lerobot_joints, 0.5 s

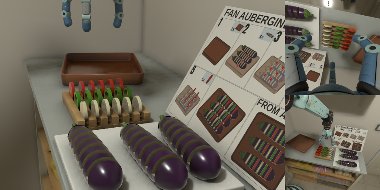R joints 19 15 101 -1 59 -87, 434 -160 230, -3 -5 -100, 35 94 -6, 114, tips 0 -66 147, 56 32 147, -55 32 147. Torso joints 289. Base. Camera 246 -970 346, 34 88 -33, 93 -36 2
{"j1.pos": 18.7, "j2.pos": 14.7, "j3.pos": 100.6, "j4.pos": -1.2, "j5.pos": 58.6, "j6.pos": -87.5, "grip.pos": 80, "thumb_x.pos": 0.0, "thumb_y.pos": -66.3, "thumb_z.pos": 146.6, "index_x.pos": 55.5, "index_y.pos": 32.3, "index_z.pos": 146.7, "middle_x.pos": -55.5, "middle_y.pos": 32.3, "middle_z.pos": 146.7, "t1.pos": 289.3, "forward.pos": 0.0, "left.pos": 0.0, "turn_left.pos": 0.0}

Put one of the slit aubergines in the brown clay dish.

{"j1.pos": 30.6, "j2.pos": 27.1, "j3.pos": 91.4, "j4.pos": -5.6, "j5.pos": 59.4, "j6.pos": -63.9, "grip.pos": 64, "thumb_x.pos": 0.0, "thumb_y.pos": -52.9, "thumb_z.pos": 146.7, "index_x.pos": 46.3, "index_y.pos": 26.9, "index_z.pos": 146.9, "middle_x.pos": -46.4, "middle_y.pos": 26.9, "middle_z.pos": 146.9, "t1.pos": 289.2, "forward.pos": 0.0, "left.pos": 0.0, "turn_left.pos": 0.0}
